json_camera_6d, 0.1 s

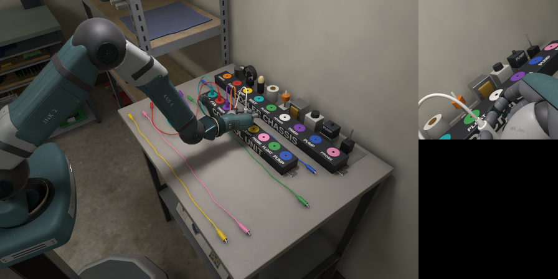R 126 -95 981, 34 -40 85, 94 20 -28, 1, tips 18 35 106, 20 56 108, 7 45 62. Base. Camera 1537, -8 -72 -69
{"arm": {"position": [0.126, -0.095, 0.981], "rotation": [0.065, -0.894, -0.443, 0.939, 0.205, -0.275], "gripper": 0.001, "thumb": [0.018, 0.035, 0.106], "index": [0.020, 0.056, 0.108], "middle": [0.007, 0.045, 0.062]}, "base": [0.000, 0.000, 0.000]}

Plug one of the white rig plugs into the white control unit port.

{"arm": {"position": [0.127, -0.088, 0.986], "rotation": [0.065, -0.894, -0.442, 0.939, 0.205, -0.277], "gripper": 0.000, "thumb": [0.019, 0.043, 0.102], "index": [0.021, 0.047, 0.102], "middle": [0.007, 0.045, 0.062]}, "base": [0.000, 0.000, 0.000]}
